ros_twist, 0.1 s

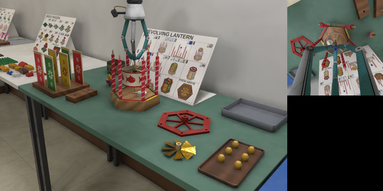R 601 -274 198, 0 0 -100, 87 49 0, 14, tips 0 -13 199, 12 7 199, -11 7 199. Base. Camera -277 -891 448, 78 51 -36, 55 -84 1

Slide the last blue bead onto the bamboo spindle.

twist: {linear: {x: -0.009, y: -0.001, z: -0.031}, angular: {x: 0.00, y: 0.00, z: 0.00}}
gripper: {position: 0.000}
thumb: {thumb_x: 0.000, thumb_y: 0.000, thumb_z: 0.000}
index: {index_x: 0.000, index_y: 0.000, index_z: 0.000}
middle: {middle_x: 0.000, middle_y: 0.000, middle_z: 0.000}
cmd_vel: {linear: {x: 0.000, y: 0.000}, angular: {z: 0.00}}
